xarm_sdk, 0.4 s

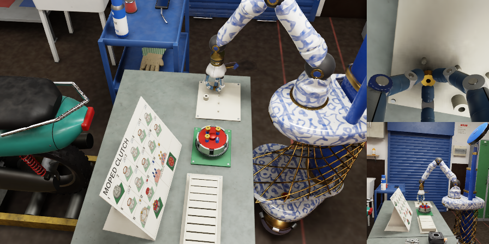R 415 -214 28, 0 0 -100, 51 86 0, 14, tips 0 -14 146, 13 8 145, -13 7 146. Base. Camera 735 972 1212, -9 -64 -76, -99 15 -1
arm.set_servo_cartesian([414.9, -214.1, 28.5, -179.8, -0.2, 149.5])
arm.set_gripper_position(83)
arm.move_thumb(0.0, -14.2, 145.8)
arm.move_index(13.3, 7.8, 145.5)
arm.move_middle(-13.0, 7.5, 145.8)
base.move(0.0, 0.0, 0.0)

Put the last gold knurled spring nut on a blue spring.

arm.set_servo_cartesian([425.4, -159.4, 83.6, -179.8, 0.0, 168.0])
arm.set_gripper_position(2)
arm.move_thumb(0.0, -3.7, 140.7)
arm.move_index(0.6, 0.4, 137.6)
arm.move_middle(0.6, 0.3, 137.9)
base.move(0.1, 0.0, 0.0)
